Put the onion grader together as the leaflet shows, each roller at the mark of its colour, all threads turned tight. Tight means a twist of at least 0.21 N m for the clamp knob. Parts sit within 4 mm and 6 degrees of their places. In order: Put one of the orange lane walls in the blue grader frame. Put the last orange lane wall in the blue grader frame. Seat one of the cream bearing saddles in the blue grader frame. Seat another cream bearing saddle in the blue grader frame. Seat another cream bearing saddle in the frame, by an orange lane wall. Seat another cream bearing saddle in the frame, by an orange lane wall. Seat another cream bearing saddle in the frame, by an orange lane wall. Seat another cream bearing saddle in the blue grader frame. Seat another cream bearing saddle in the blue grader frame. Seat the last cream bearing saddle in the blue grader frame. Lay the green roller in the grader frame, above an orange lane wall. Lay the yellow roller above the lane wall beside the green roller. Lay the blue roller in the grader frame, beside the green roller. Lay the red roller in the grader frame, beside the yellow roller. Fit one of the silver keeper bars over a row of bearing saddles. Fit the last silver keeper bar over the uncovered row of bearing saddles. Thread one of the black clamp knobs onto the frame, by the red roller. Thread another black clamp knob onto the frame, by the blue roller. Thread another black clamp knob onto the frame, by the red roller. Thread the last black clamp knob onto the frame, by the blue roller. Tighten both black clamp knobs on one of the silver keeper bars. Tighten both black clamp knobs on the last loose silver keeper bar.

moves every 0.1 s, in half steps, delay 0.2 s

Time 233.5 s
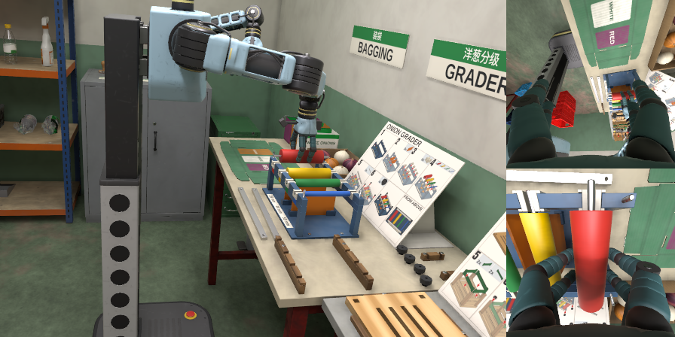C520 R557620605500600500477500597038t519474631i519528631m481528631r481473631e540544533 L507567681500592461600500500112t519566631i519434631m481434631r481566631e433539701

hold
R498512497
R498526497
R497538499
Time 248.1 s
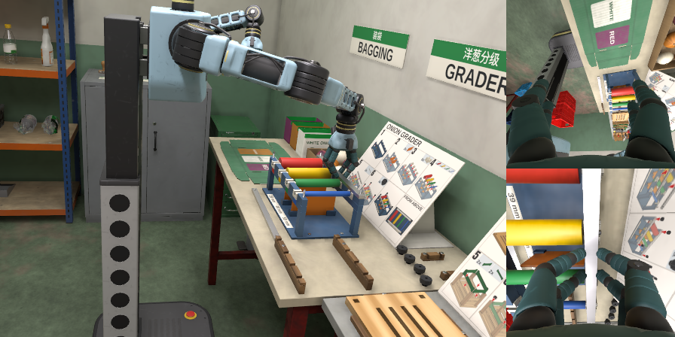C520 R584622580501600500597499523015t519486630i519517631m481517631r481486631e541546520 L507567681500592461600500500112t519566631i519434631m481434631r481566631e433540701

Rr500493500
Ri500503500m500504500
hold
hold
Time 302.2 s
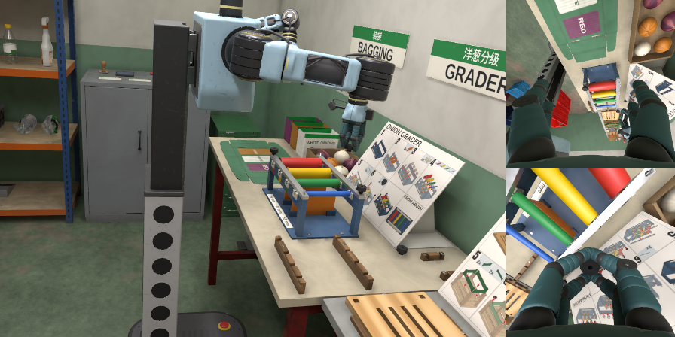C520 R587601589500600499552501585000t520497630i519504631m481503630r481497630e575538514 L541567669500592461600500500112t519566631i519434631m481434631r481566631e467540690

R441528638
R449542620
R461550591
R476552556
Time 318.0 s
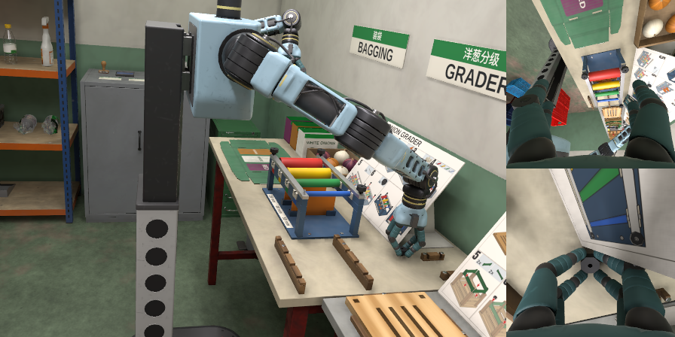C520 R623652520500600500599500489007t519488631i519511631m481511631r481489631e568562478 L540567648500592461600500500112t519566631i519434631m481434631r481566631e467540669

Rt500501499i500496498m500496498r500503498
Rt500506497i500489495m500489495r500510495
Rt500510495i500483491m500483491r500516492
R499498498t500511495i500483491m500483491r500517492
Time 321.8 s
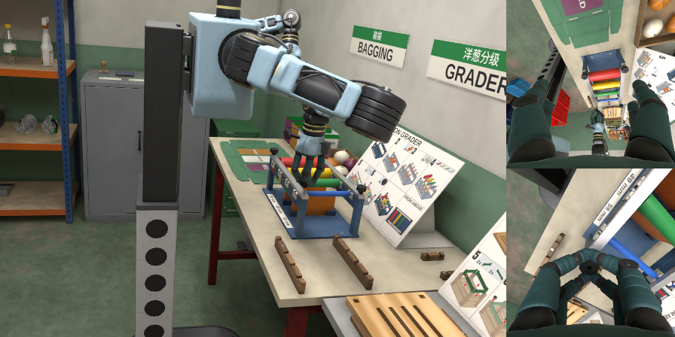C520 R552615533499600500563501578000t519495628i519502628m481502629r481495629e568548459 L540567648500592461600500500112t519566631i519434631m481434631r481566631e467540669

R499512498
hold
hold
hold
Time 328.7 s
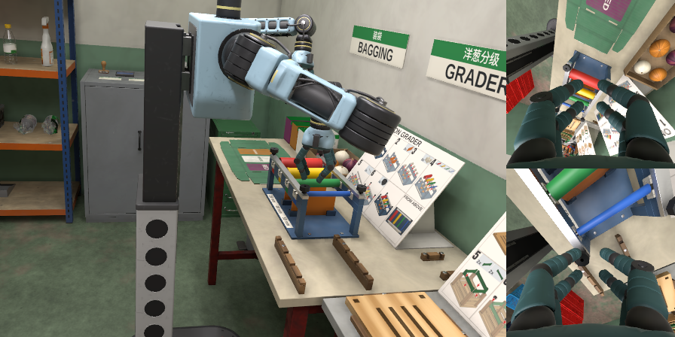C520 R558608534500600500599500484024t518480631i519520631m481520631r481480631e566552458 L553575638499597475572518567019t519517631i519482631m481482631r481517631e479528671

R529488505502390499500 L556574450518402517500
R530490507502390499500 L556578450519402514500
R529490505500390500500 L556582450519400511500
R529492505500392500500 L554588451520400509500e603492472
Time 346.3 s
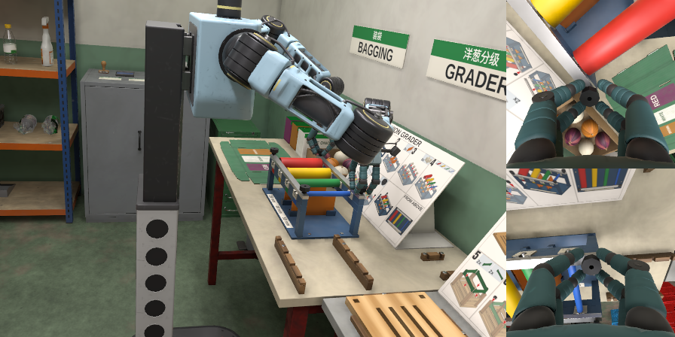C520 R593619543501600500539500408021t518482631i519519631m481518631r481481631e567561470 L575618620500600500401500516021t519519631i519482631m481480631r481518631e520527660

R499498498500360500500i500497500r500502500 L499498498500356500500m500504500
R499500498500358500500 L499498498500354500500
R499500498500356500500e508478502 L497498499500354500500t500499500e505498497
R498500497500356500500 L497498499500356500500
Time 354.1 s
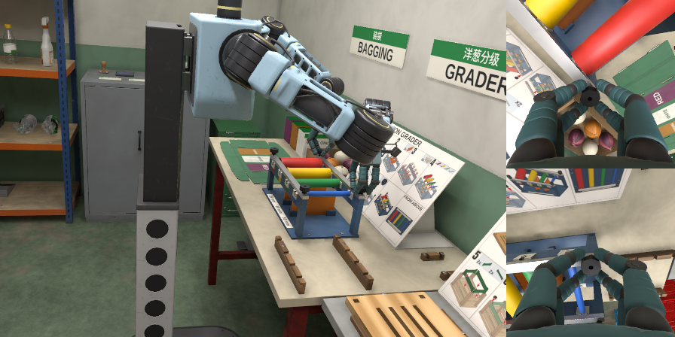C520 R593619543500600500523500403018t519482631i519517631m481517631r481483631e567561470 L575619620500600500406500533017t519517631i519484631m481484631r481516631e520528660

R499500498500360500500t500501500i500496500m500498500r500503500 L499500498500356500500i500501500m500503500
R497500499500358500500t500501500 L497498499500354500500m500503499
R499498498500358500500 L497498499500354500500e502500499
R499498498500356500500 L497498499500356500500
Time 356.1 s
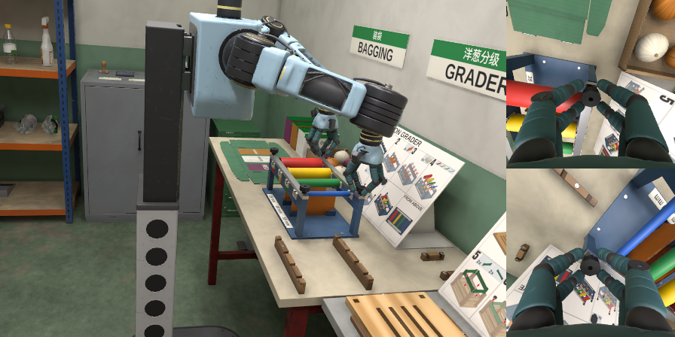C520 R593619543501600500410501543017t519483631i519516631m481517631r481484631e572547471 L575619620500600500582500558017t519517631i519483631m481483631r481517631e519528660

R499498498500358500500 L497498499500356500500
R499498498500358500500 L497498499500356500500e502500499
R497498499500358500500 L497498499500354500500
R496500498500364500500e503488505 L499498498500362500500
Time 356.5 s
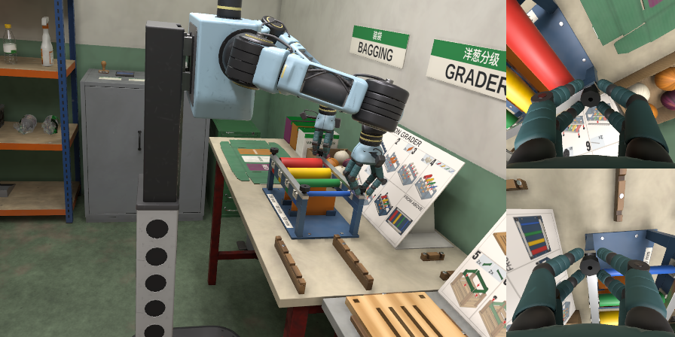C520 R593619543500600500407500464017t519483631i519516631m481517631r481484631e573545471 L575619620500600500513500599017t519517631i519483631m481483631r481517631e519528660

R497500499500402500500 L499498498500400500500
R499498498
hold
R498498497500494500500 L497500499500494500500
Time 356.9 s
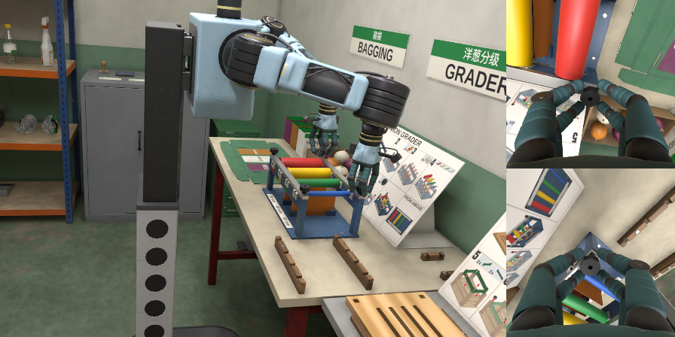C520 R593619543500600500453500412017t519483631i519516631m481517631r481484631e573543472 L575619620500600500444500583017t519517631i519483631m481483631r481517631e520528660

hold
hold
hold
R497500499500504500500t500505500i500495500m500495500r500505500 L499498498500504500500t500494500i500505500m500505500r500495500
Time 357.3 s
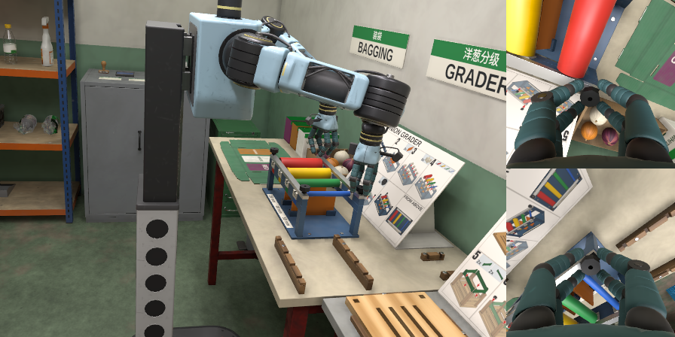C520 R593619543500600500456500410017t519483631i519516631m481517631r481484631e573543471 L575619621500600500441500581017t519517631i519483631m481483631r481517631e520528660

R497500499500506500500 L499498498500508500500
R497500499500510500500t500505500i500495500m500495500r500505500 L498498497500510500500t500494500i500505500m500505500
R499500498502518499500t500505500i500495500m500495500r500505500 L496498498500516500500t500494500i500505500m500505500r500495500
R499500498502552499500t500500499i500495500m500495500r500505500 L497498499500552500500t500494500i500505500m500505500r500495500
R499498498500592500500t500499500i500499500m500495500r500505500 L497498499500594500500t500494500i500505500m500505500r500495500e502498499
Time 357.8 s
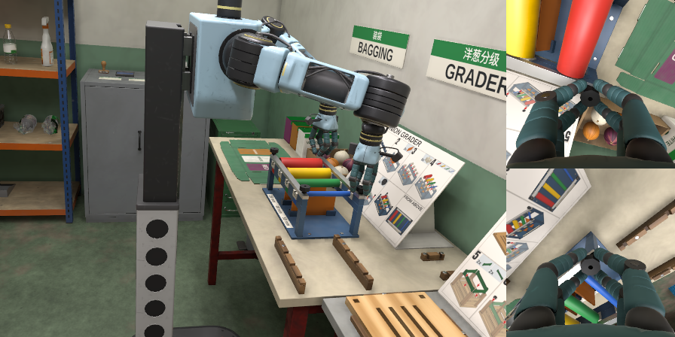C520 R593619543500600500451500413007t519488631i519512631m481511631r481489631e573544471 L575619620500600500446500584005t519510632i519488631m481489631r481512631e520528660

R497498499500622500500m500495500r500505500 L497500499500626500500i500506500m500505500r500495500
R497498499500636500500t500504499i500494498m500494498r500505498 L497500499500640500500m500505500r500495500
R497500499500642500500t500513495i500481491m500483491r500516491e498508501 L497500499500644500500t499491496i500513494m500511495r500489495e504496495
R497500499500644500500t500520490i500472483m500473482r500526483 L497500499500644500500t499484491i500523486m500522487r500478487
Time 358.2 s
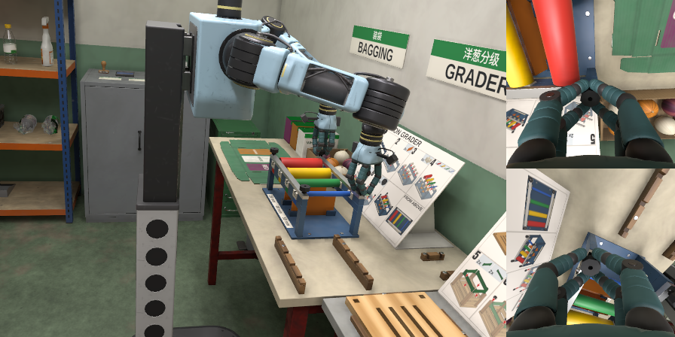C520 R593619543500600500411500455005t519488631i519509631m481507632r481493631e573545471 L575619620500600500504500600000t519505632i519491632m481493632r481508632e520528660

R499498498500644500500t500518490i500472482m500471481r500528481 L497500499500644500500t499479486i500531478m500529479r500470479
R497498499500642500500t500518490m500472481 L497498499499644498500i500530479m500528480
R499496498502642499500t499516491 L497496499499646498500t499484489i500528481m500523483r500474482e502500499
R499496498502644499500 L496496498499646498500
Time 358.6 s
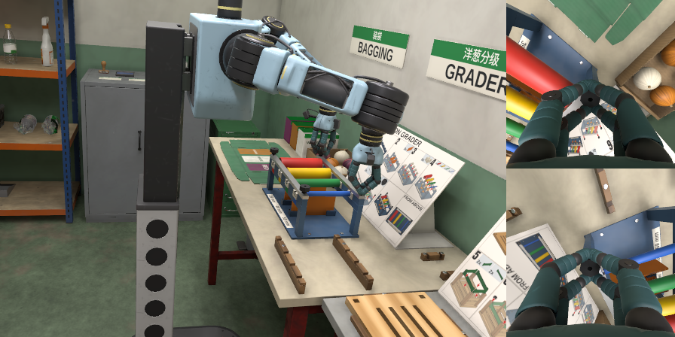C520 R593619543500600500406500535000t520495629i519502628m481504630r481498629e572547471 L575619620499600500576501565000t519500629i519493631m481499628r481505630e520528660

R499496498500644500500e498508501 L497496499502646499500t499485491
R496496498500644500500 L497496499502646499500
R496496498500642500500 L497496499499646498500e502496499
R496498498500642500500 L497498499499644498500m500522485
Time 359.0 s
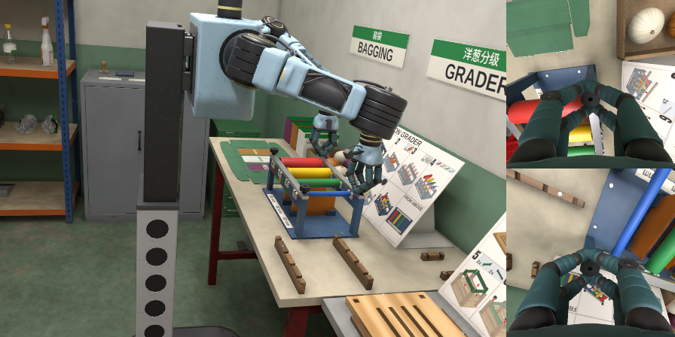C520 R593619543500600500471500596000t520495629i519502629m481504630r481498629e572549470 L575619620500600500597501478000t520499628i519493631m481500628r481506630e520528660

R496498498500644500500r500524484 L496496500499644498500i500530480
R496498498500644500500 L496498500500644500500
R496498498502644499500e497512499 L497498499500646500500
R496498498502642499500 L497498499500646500500r500471481e502500499
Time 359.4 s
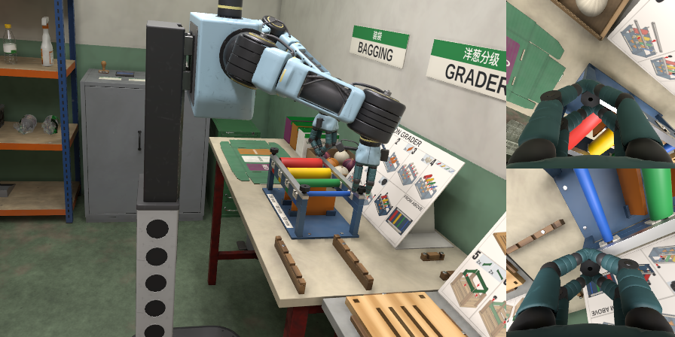C520 R593620543500600500541500591000t520495629i519502629m481504630r481498629e571552470 L575619620500600500559500419000t520498628i519492632m481500628r481507631e520528660

R494496499502642499500 L497498499499646498500i500531479
R494498499500642500500 L497498499500646500500
R494498499500644500500 L497498499500646500500e503498498
R496498500500644500500 L497498499500644500500
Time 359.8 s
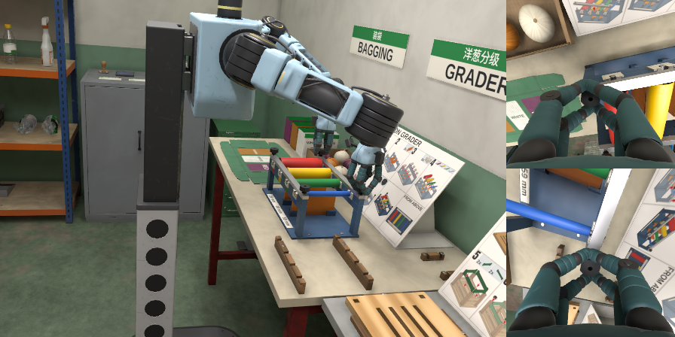C520 R593620543501600500594499533000t519495628i519502629m481505630r481498629e570554470 L575619620500600500479500402000t520498628i519491632m481501627r481507631e520528660

R496498500502644499500 L497498499500644500500
R496498500502642499500 L497498499500644500500r500470480e503500498
R496498500502642499500 L497498499500646500500
R496498500502642499500e494518502 L497498499500646500500r500469479
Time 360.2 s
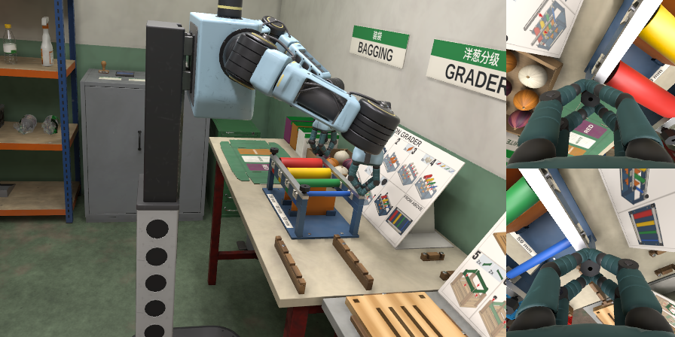C520 R593620542501600500589499454000t519495629i519502629m481505630r481498629e569557470 L575619621500600500414500449000t520498627i519490632m481501627r481509632e520528660

R496498500502644499500 L497498499500646500500e503498498
R496498500502636499500 L496498498500638500500
R496498500502598499500 L496498498500600500500
R496498500500554500500
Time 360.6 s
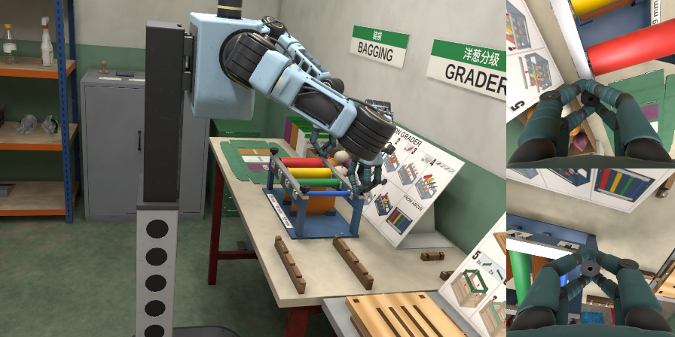C520 R593620542501600500528500404000t519495629i519502629m481505630r481498629e567560470 L575619621500600500404500528000t520498627i519490632m481501627r481509632e520528660

hold
L496498498500506500500
hold
hold
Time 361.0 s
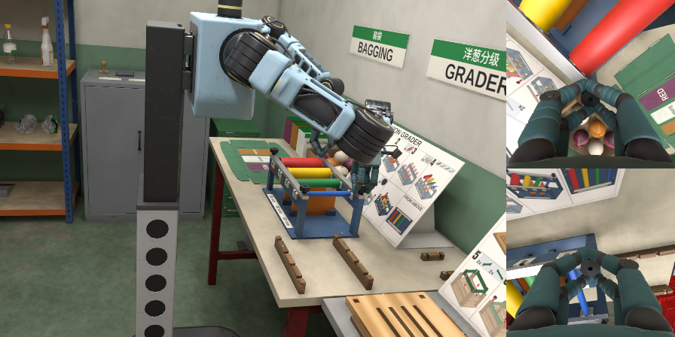C520 R593620542500600500504500400000t519495628i519502629m481505630r481498629e567561470 L575619621500600500414500550000t520498627i519490632m481501627r481509632e520528660

Rt499515492
Rt499513493i500479486m500476484r500520486 L496498498500496500500t499489494i500530481m500518488r500471481
R497496499502494499500t499504498i500492495m500489493r500507495 L496498498500494500500t499500499i500517490m500505496r500484490
R497496499502490499500t499493502i500508501m500505500r500491501 L496498498500490500500t499514503i500500497m500489502r500501497
R497496499502488499500t499489503i500515503m500512502r500485503 L496496498500490500500t499518504i500492499m500483504r500507499
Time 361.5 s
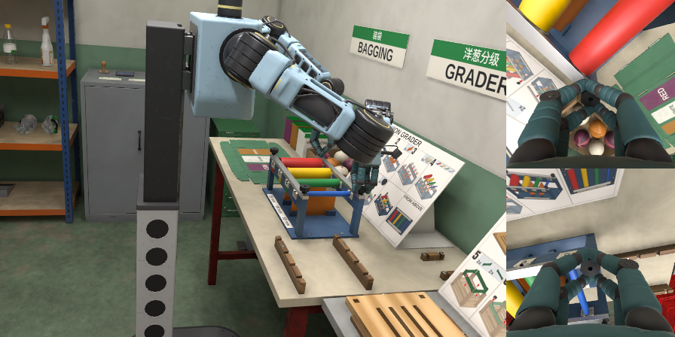C520 R593620542500600500504500400000t520495628i519502629m481505630r481498628e567561470 L575619620500600500413500550000t520498627i519491632m481501627r481509632e520528660

R497496502500466500500t499488503i500516503m500513502r500484503 L496496498500468500500t499518504m500482505r500511501
R497498499500430500500i500515502m500512501r500486502 L496496498500428500500t499513502i500490501m500483504
R499500498500396500500t500497500i500507501m500505500r500494501 L499500498500392500500t499504501i500496501m500488502r500504501e503500498
R499500498500376500500t500500499i500501500m500501500r500499500 L500500500500370500500t499500500i500499500m500497500r500501500
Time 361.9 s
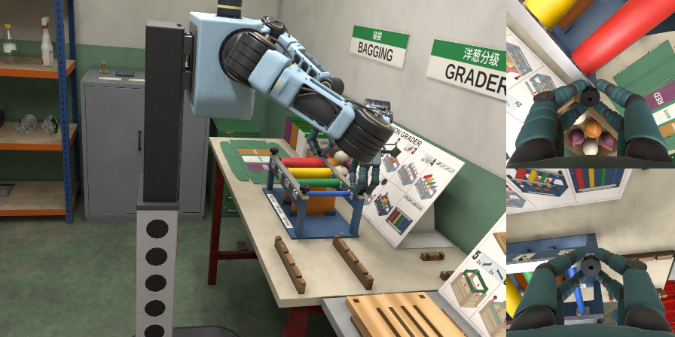C520 R593619543501600500522500403017t519483632i519517631m481516631r481483631e567561470 L575619620500600500406500534017t519517631i519484631m481484631r481516631e520528660

R499500498498368501500i500498500m500499500r500502500 L499500498500364500500t500498500i500501500m500502500
R499500498500366500500t500501500i500497500e511478502 L497498499500362500500m500504499e503498498
R497500499500366500500m500499500 L497498499500362500500
R498498497500366500500 L497498499500362500500
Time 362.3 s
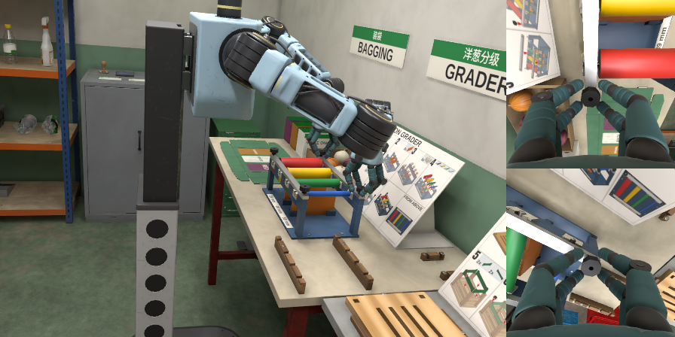C520 R593620543500600500581500442018t519483631i519518631m481518631r481483631e568558470 L575619620500600500408500461018t518517632i519483631m481482632r481517631e520528660

R498498497500366500500 L499498498500362500500
R499498498500366500500 L499498498500362500500e503500498
R499500498500364500500 L499498498500360500500
R499498498500364500500e509478504 L497498499500360500500
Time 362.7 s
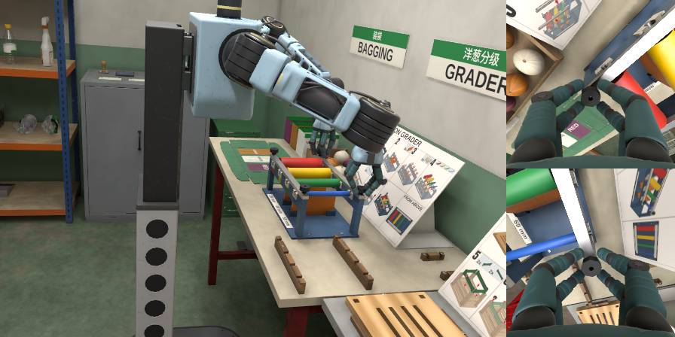C520 R593619543500600500599500515017t519483631i519517631m481517631r481483631e570555470 L575619620500600500463500407018t519517632i519483631m481483631r481517631e520528660

R497498499499364498500 L497498499500360500500e503500498
R499498498499366498500 L497498499500362500500
R497498499498366501500 L499498498501362502500
R498500497498366501500 L499500498501362502500e505500497
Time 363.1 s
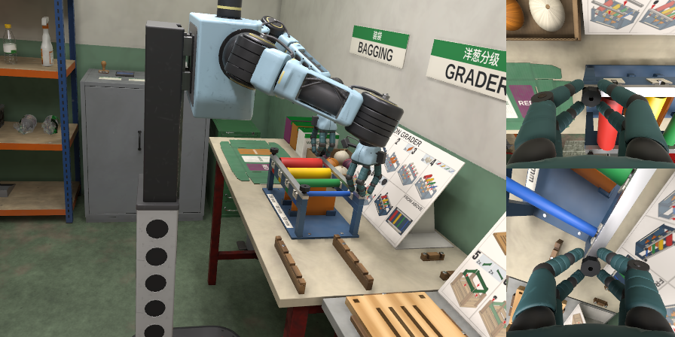C520 R593619543501600500552499585017t519483631i519516631m481517631r481483631e571552470 L575619621500600499550499413018t519517632i519483631m481483631r481517631e520528660

R499500498498366501500 L498500497501362502500
R499500498500366500500 L496500498500362500500
R497498499500366500500 L496498498502362499500e502500499
R497498499500364500500 L497498499502360499500
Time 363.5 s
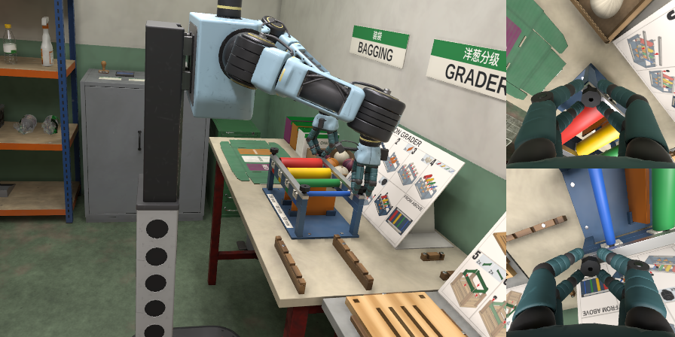C520 R593620543500600500479500598017t519483631i519516631m481517631r481483631e571550470 L575619620500600500597500474018t519517632i519483631m481483631r481517631e520528660

R497498499499364498500e505484504 L499498498500360500500
R499498498499364498500 L499498498500360500500e503500498
R499498498500366500500 L499498498500362500500
R498500497498366501500 L499498498500362500500
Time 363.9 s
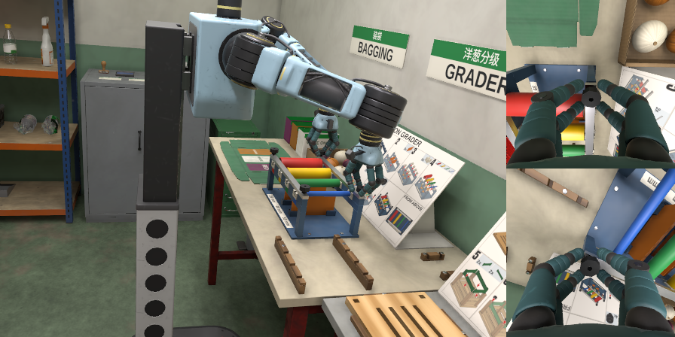C520 R593619543501600500422501563017t519483631i519516631m481517631r481483631e572548471 L575619620500600500591500542018t519517632i519483631m481483631r481517631e520528660

R499498498500366500500 L499498498500362500500e503500498
R497500499500366500500 L497500499500362500500
R497500499500366500500e504488507 L497500499500384500500
R497498499499364498500 L497500499500426500500
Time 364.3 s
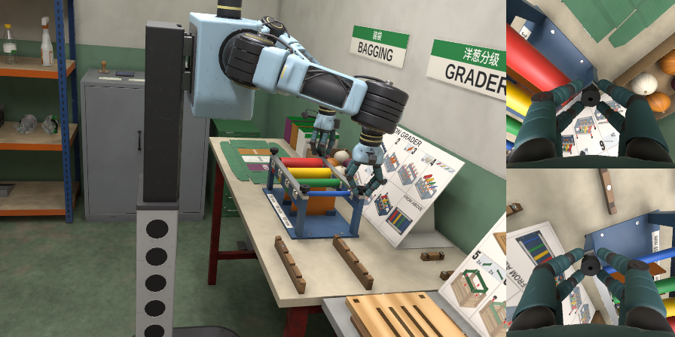C520 R593619543500600500400500491017t519483631i519516631m481517631r481483631e572546471 L575619620500600500534500594018t519517632i519483631m481483631r481517631e520528660

R499498498499388498500
R498498497500428500500
hold
L498498497
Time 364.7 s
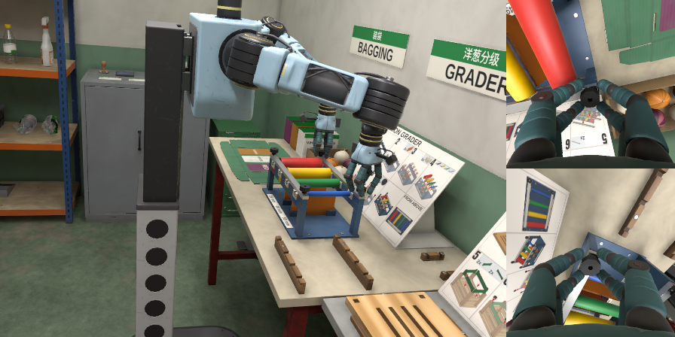C520 R593619543501600500426500432017t519483631i519516631m481517631r481483631e573544471 L575619621500600500502500600018t519517632i519483631m481483631r481517631e520528660

hold
R497500499
Rt500505500i500494500m500495500r500505500 Lt500494499i500505500m500505500r500495500
R497500499500504500500 L497498499500504500500
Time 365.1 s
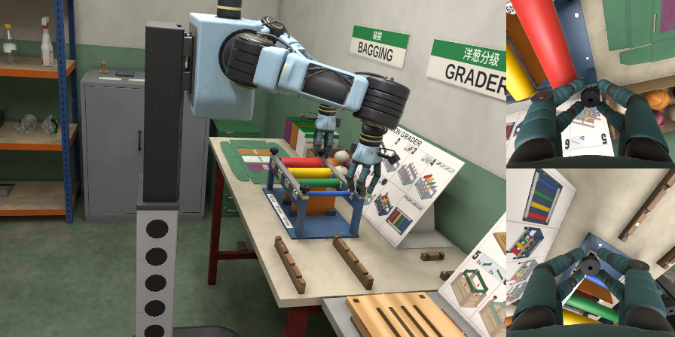C520 R593619543500600500430500429017t519483631i519516631m481517631r481483631e573544471 L575619620500600500502500600018t519517632i519483631m481483631r481517631e520528660

R497498499500508500500t500505500i500494500m500495500r500505500 L497498499500506500500t500494500i500505500
R499498498500510500500t500505500i500494500m500495500r500505500 L497498499500510500500t500495500i500505500m500505500r500495500
R499498498500516500500t500505500i500494500m500495500r500505500 L499498498500516500500t500495500i500505500m500505500r500495500
R499500498500548500500t500506500i500493499m500495500r500505500 L499500498500550500500t500495500i500505500r500499500e505498497
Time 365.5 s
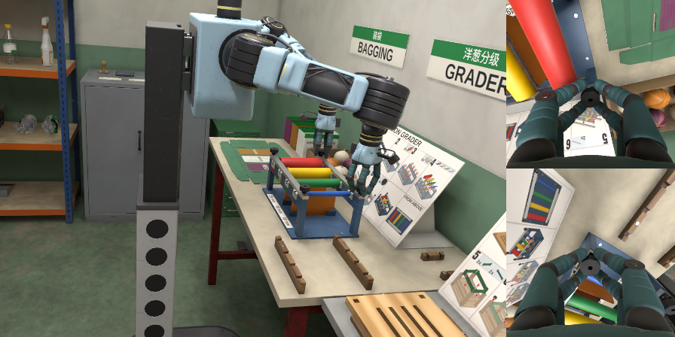C520 R593619543500600500427500431006t519489631i519511632m481512631r481489631e573544471 L575619620500600500505500600006t519510631i519489631m481488631r481512631e520528660

R497500499500586500500t500502500m500495500r500505500 L499500498500588500500t500497500i500506500m500499500r500501500
R497500499500616500500t500504498i500493497m500495498r500505498e499506503 L497500499500618500500t500497498i500506497m500506497r500492497
R497500499500628500500t500512493i500481490m500484491r500516491 L497498499500632500500t500489494i500518490m500518491r500479490
R497500499500632500500t500519489i500472482m500474483r500526483 L497498499500636500500t500482490i500528482m500528484r500470483e503498498
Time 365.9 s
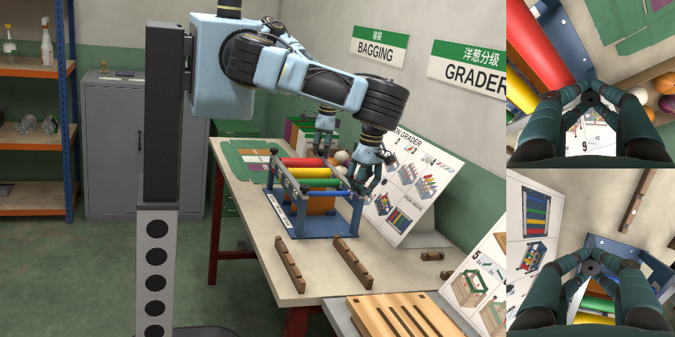C520 R593619543500600500407500464000t519492632i519508632m481508632r481492632e573545471 L575619620500600500544500590000t519506631i519493632m481491631r481511631e520528660

R497498499500634500500t500520488i500471480m500472481r500528481 L497498499500636500500t500481489i500529481m500528483r500471482
R497496499501634497500 L497496499499636498500t499485491m500524484
R497496499501634497500t499517490m500475483r500523484 L497496499499636498500e502496499
R499496498502634499500 L497496499499636498500
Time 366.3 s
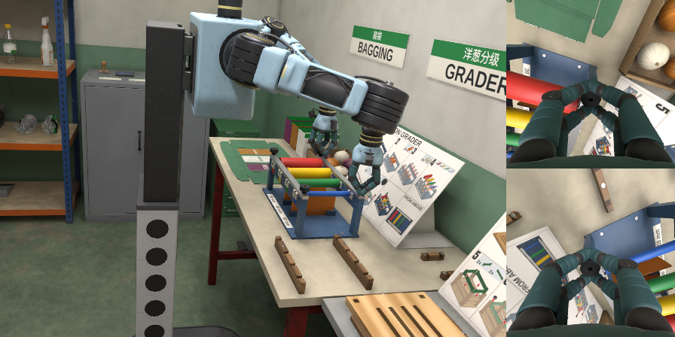C520 R593620543500600500408500538000t520496629i519503630m481504629r481498628e572547471 L575619620499600500594501534000t520501628i519495630m481499628r481505630e520528660

R498496497502634499500 L497496499502636499500
R496496498502634499500e499508498 L497496499502638499500
R496496498500634500500 L497496499500638500500e502500499
R496496498500634500500 L497496499500636500500
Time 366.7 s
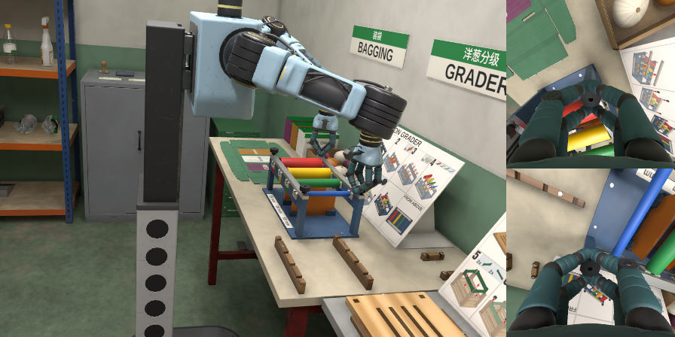C520 R593620543501600500460500592000t520496629i519503629m481504629r481498628e571549471 L575619620500600500591500458000t520501628i519495630m481499628r481505630e520528660

R496496498503632501500 L497496499500630500500i500528481
R496496498502632499500 L497496499499594498500
R496496498502626499500
R494496499500592500500
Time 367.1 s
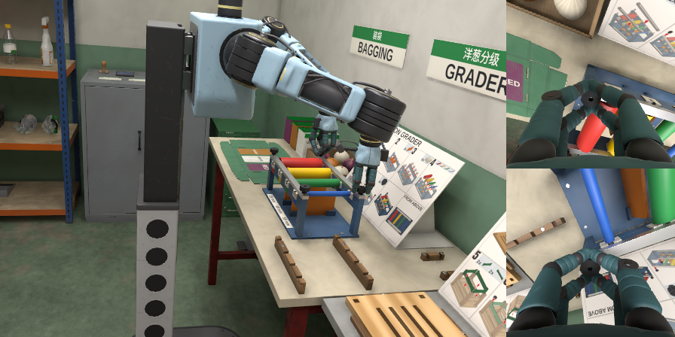C520 R593620543500600500534500594000t520496629i519503630m481504629r481498628e571551470 L575619620500600500540500409000t520501628i519495631m481499628r481505630e520528660

L497496499500506500500
R494496499500520500500
hold
Rr500522485
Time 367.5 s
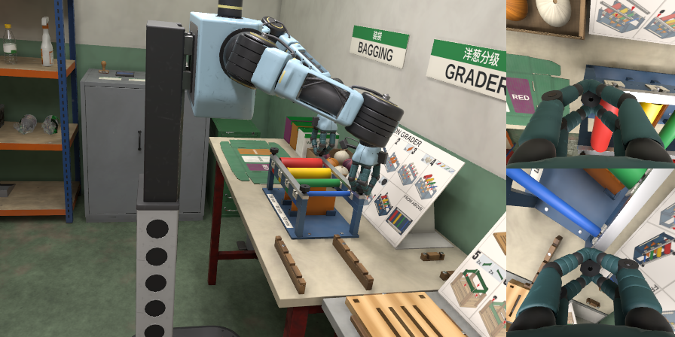C520 R593620543500600500568500573000t520496629i519503630m481504630r481498628e570553470 L575619620500600500532500405000t520501628i519495631m481499628r481505630e519528660

hold
R496496500500520500500 L497496499500520500500
R496496500500556500500e501502502 L497496499500558500500e507494496
R494496499502592499500 L497496499500592500500
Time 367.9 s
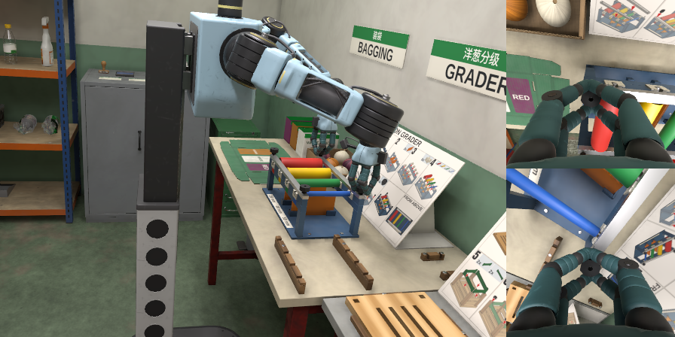C520 R593620543500600500570500571000t520496629i519503630m481505630r481498628e570553470 L575619620500600500530500405000t520501628i519495631m481499628r481505630e520528660

R494496499502612499500 L497496499500612500500
R496496500502598499500 L497496499500598500500i500529480
R496496500500564500500 L497496499500564500500r500472481
hold
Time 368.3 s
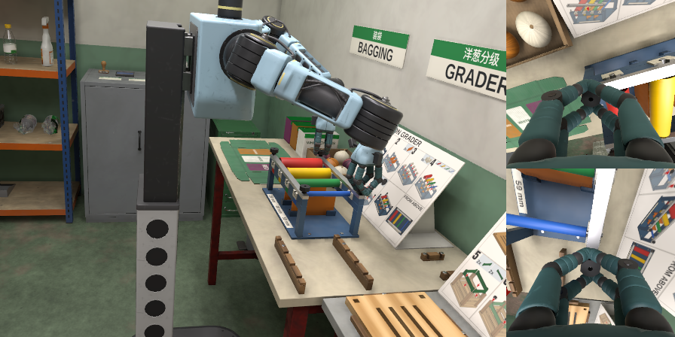C520 R593620543501600500597499525000t520495629i519502629m481506630r481499628e570555470 L575619621500600500477500403000t520500627i519493631m481500627r481507631e520528660

Lm500521486
Lr500470480
R497496499m500471481
R497496499500504500500 L496498498500506500500t499489494
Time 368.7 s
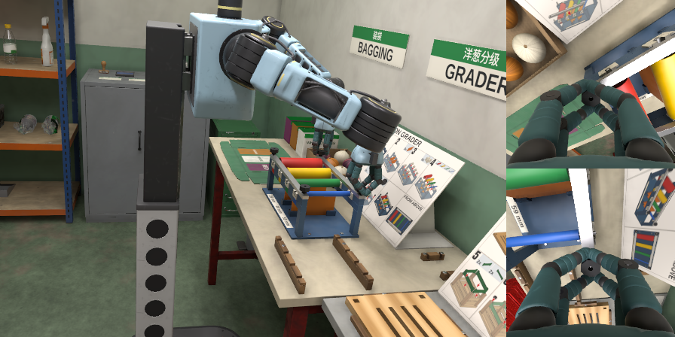C520 R593620543501600500599500512000t520494630i519503630m481508631r481500628e570555470 L575619621500600500464500407000t520498626i519492632m481500627r481508631e520528660

R497496499500526500500 L496498498500534500500
R497496499502550499500 L496498498500566500500
R497496499502568499500e499504503 L496498498500592500500e505498497
R497496499500572500500m500470480 L497500499500596500500i500533478
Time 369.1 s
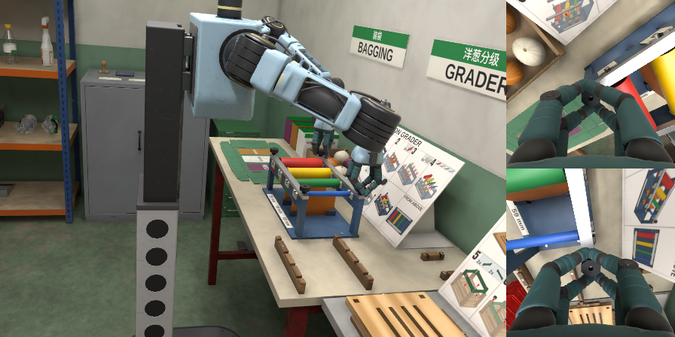C520 R593620543500600500600500501000t520494630i519503630m481508631r481501627e569556470 L575619621500600500451500413000t520498626i519491632m481500627r481509631e520528660

R497496499500554500500 L497500499500572500500
hold
Lr500468479
L496500498
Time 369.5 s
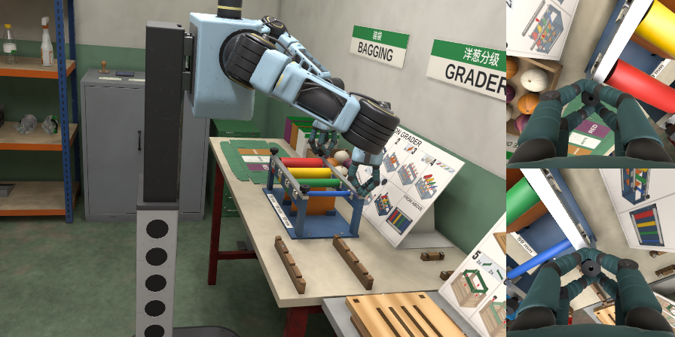C520 R593620543500600500595500469000t520493630i519503630m481510632r481501627e569557470 L575619621500600500419500441000t521497626i519490632m481501627r481509632e520528660

hold
hold
R497496499500502500500 L497498499500500500500
hold
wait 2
